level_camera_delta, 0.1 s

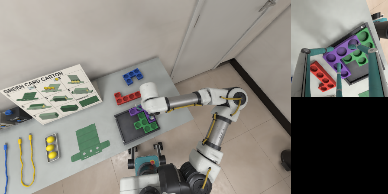R 12 768 194, -1 100 -3, -63 -3 -78, 62, tips 0 -29 197, 35 18 199, -38 19 199. Base. Camera 1639, 0 93 36, 100 0 0

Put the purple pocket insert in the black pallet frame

R500507500500500500485t499523494i440480475m561476475 B500500500
